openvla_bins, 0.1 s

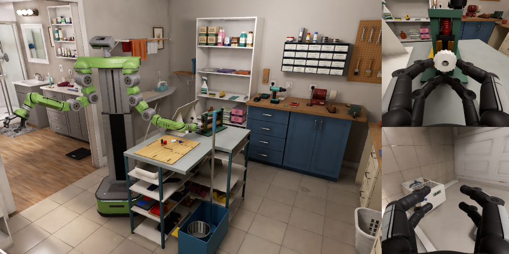R -1239 8 1742, -42 86 -29, -41 -47 -78, 53, tips 19 -34 146, 18 35 146, -18 35 146, -18 -34 146. L 76 -1 2275, 63 -1 78, 76 24 -61, 36, tips 18 25 146, 18 -27 147, -18 -8 147, -18 3 147. Base. Camera 896, 1 -94 -35

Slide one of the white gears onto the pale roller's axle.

128 128 128 128 128 128 108 128 128 128 128 128 128 128 128 128 128 128 128 128 128 127 128 128 128 41 128 128 128 128 128 128 128 128 128 128 128 128 128 128 128
